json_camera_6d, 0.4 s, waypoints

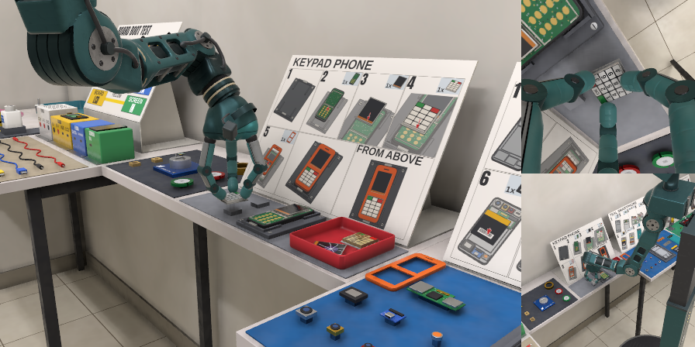R -49 26 910, 2 96 27, -89 -10 44, 30, tips 0 -24 152, 19 11 152, -21 12 152. Base. Camera 310, -2 -96 -26
{"arm": {"position": [-0.049, 0.026, 0.910], "rotation": [-0.453, 0.246, -0.857, -0.891, -0.101, 0.442], "gripper": 0.030, "thumb": [0.000, -0.024, 0.152], "index": [0.019, 0.011, 0.152], "middle": [-0.021, 0.012, 0.152]}, "base": [0.000, 0.000, 0.000]}

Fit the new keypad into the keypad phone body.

{"arm": {"position": [-0.026, 0.027, 0.886], "rotation": [-0.410, 0.242, -0.880, -0.912, -0.086, 0.401], "gripper": 0.015, "thumb": [0.000, -0.019, 0.151], "index": [0.015, 0.009, 0.150], "middle": [-0.016, 0.009, 0.150]}, "base": [0.000, 0.000, 0.000]}
